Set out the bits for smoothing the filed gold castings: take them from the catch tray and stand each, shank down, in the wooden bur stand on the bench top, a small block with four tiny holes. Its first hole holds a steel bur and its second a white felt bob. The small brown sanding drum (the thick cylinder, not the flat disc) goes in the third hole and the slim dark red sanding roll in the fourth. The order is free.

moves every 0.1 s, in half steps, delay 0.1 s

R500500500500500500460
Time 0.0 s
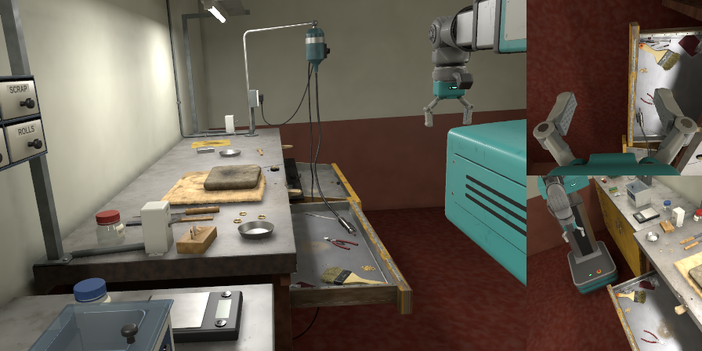C513 R597533493500600500400500501070e596484468

R497500502502490499460
R491500505506472499460
R484500509510450497460
R479498512512432493463
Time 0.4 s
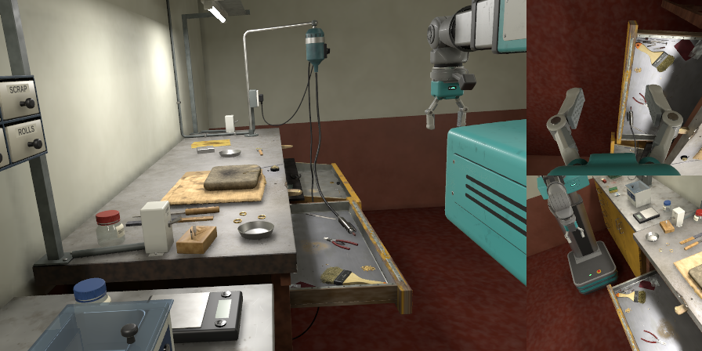C513 R595532494501600504402502480048e594484467

R476498514513420490500
R476496514515418489500
R474496515514418488500
R473494513514418485500
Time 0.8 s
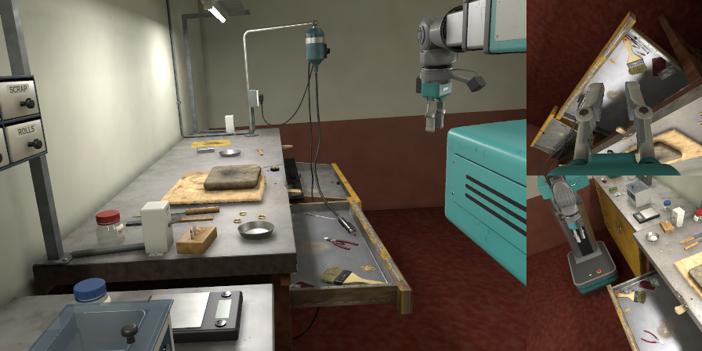C513 R590532497503599516432513428020e589484465

R471494514513418483500
R471494514512420481500
R472492516513420479500
R471492514514420476500
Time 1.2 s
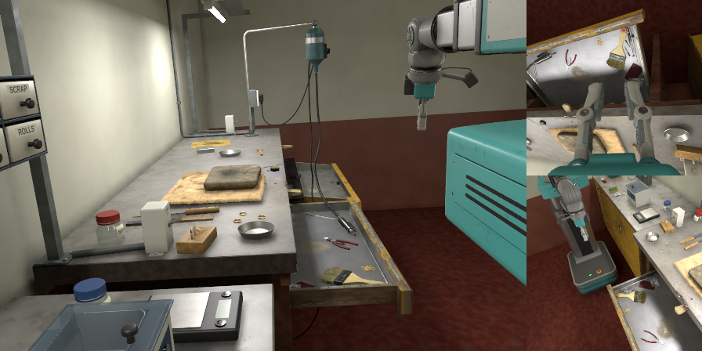C513 R583531501503596528488528405020e583484462

R470490512513420474500
R470490512512422472500
R468490513513422470500
R467488512514424469500
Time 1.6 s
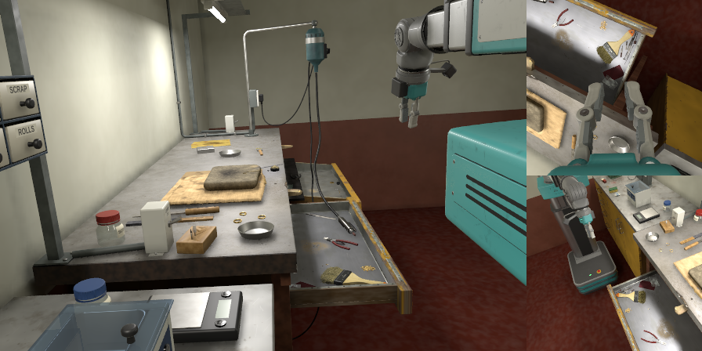C513 R577529503503592539550533420020e578484460

R467488512513424467500
R467488512512426465500
R466486513514426464500
R465486511515426462500
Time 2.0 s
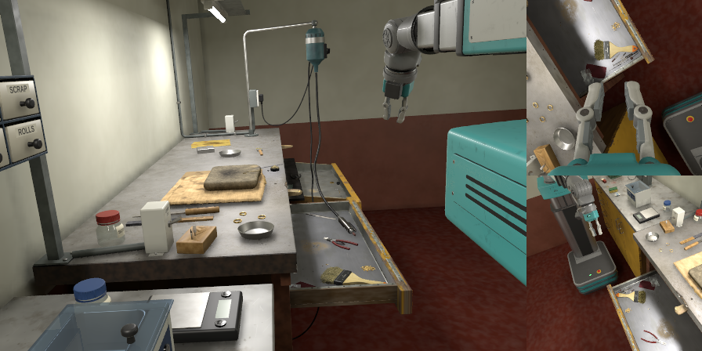C513 R569526506501586550591520464020e572484457

R468486509514438464500
R476490507510454473500
R486494503506470483500
hold
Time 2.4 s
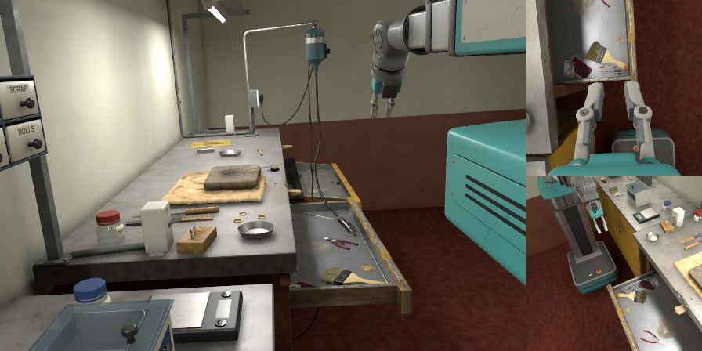C513 R564524508499582557600500501020e569484456

hold
hold
R500502500
R500506500
R500512500e500514500
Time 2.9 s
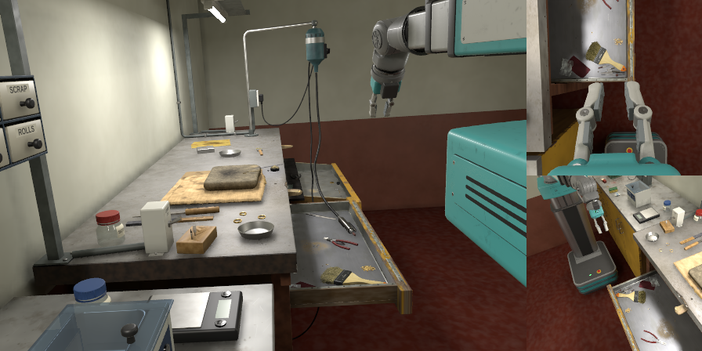C513 R564524508499582557600500502020e569484455

R500520500e500520500
R500528500e500528500
R500534500e500534500
R500538500e500538500
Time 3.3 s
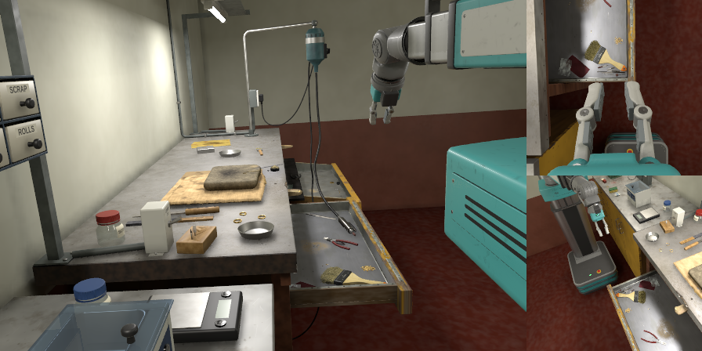C513 R564530508499582557600500502020e569490456

R500544500e501540502
R500550500e500542504
R500556500e501544506
R500554500e500544504
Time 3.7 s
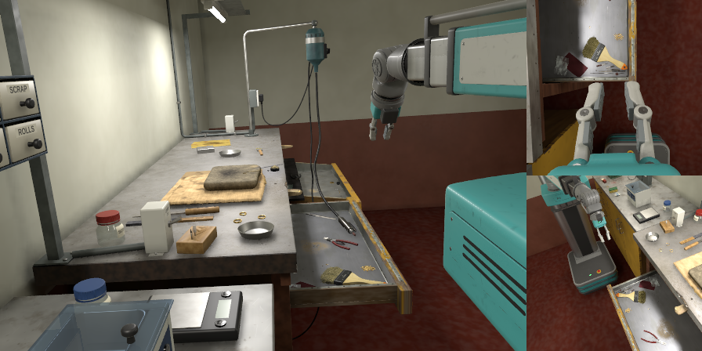C513 R564540508499583556600500502020e568500456

R500552500e501542502
R500552500e500542500
R500552500e500544500
R500554500e500542500
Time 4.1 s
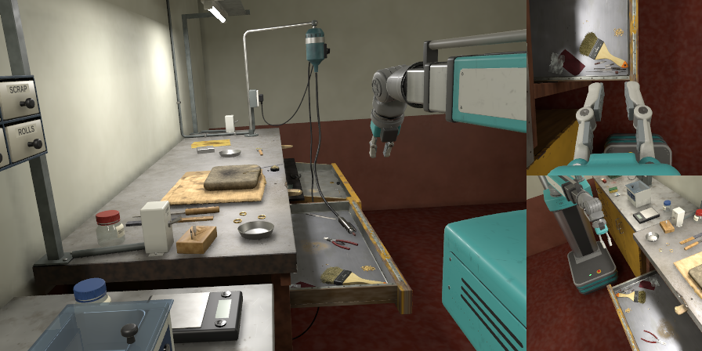C513 R564550508499583556600500502020e568510456

R501552497e500542500
R501552497e500542500
R500552500e501544502
R500554500e499544503
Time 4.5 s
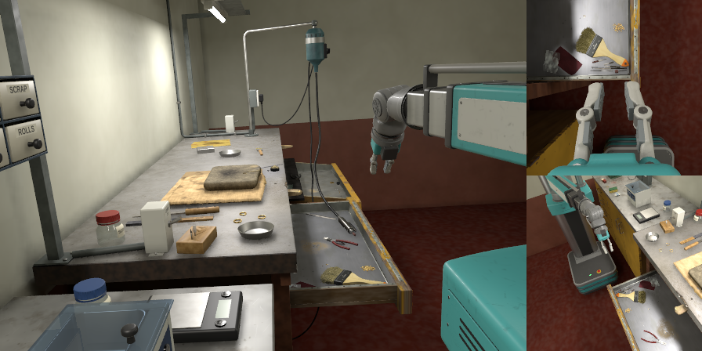C513 R564560508499583556600500502020e569520456

R500554500e501542502
R500550500e500542500
R500552500e500544500
R500552500e501542502
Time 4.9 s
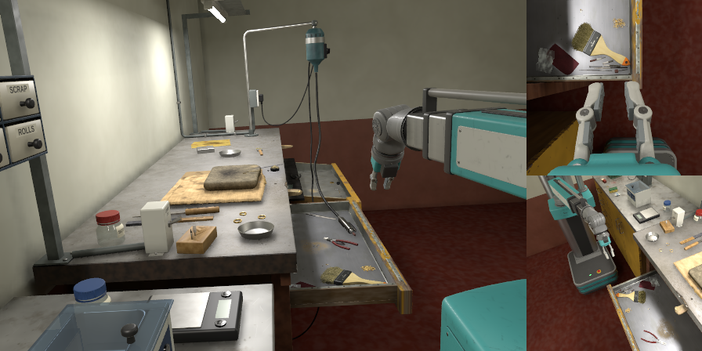C513 R564570508499583556600500501020e569530456

R500554500e501544502
R500554500e501542502
R500554500e501544502
R500550500e500542500
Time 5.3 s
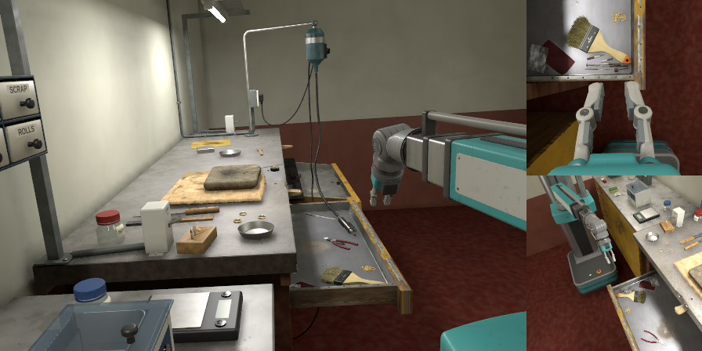C513 R564580508499583556600500502020e569540456

R500550500e500542500
R500554500e501542502
R500552500e501542502
R500552500e500544500
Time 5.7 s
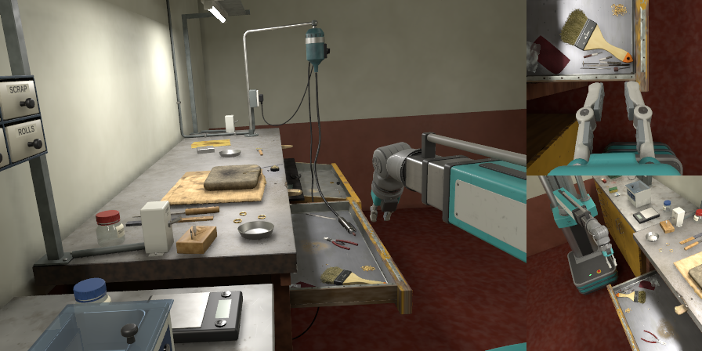C513 R564590508499583556600500502020e569550456

R499552498e500544500
R500554500e500544500
R500554500e501544502
R500552500e500544500
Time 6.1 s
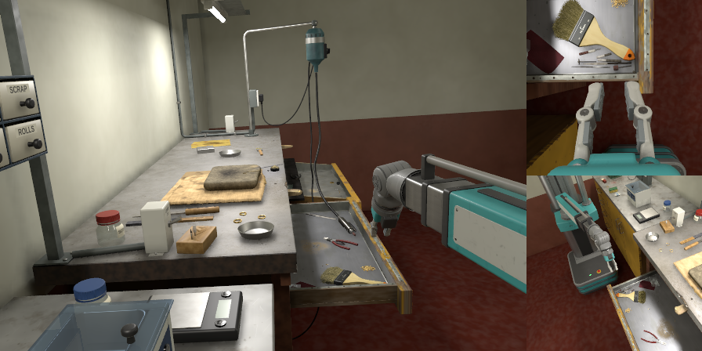C513 R564600508499583556600500501020e569560456

R500552500e500542500
R500550500e500542500
R500552500e500542500
R500552500e500542500
